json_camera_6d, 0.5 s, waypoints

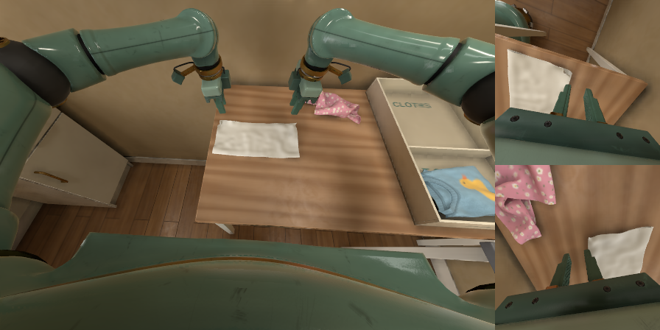R 152 -189 534, -8 38 92, 2 92 -38, 26. L -83 -194 538, 10 38 92, -3 -92 39, 26. Base. Head 3 64. Camera 460, 0 -44 -90
{"right": {"position": [0.152, -0.189, 0.534], "rotation": [0.996, 0.013, 0.084, 0.020, 0.923, -0.385], "gripper": 0.026}, "left": {"position": [-0.083, -0.194, 0.538], "rotation": [-0.995, 0.064, 0.079, -0.029, -0.922, 0.386], "gripper": 0.026}, "base": [0.000, 0.000, 0.000], "head": [0.057, 1.109]}

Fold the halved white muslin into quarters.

{"right": {"position": [0.083, -0.182, 0.521], "rotation": [0.836, -0.462, 0.295, 0.545, 0.763, -0.348], "gripper": 0.026}, "left": {"position": [-0.110, -0.147, 0.508], "rotation": [-0.861, 0.501, -0.088, -0.499, -0.799, 0.336], "gripper": 0.026}, "base": [0.000, 0.000, 0.000], "head": [0.057, 1.109]}
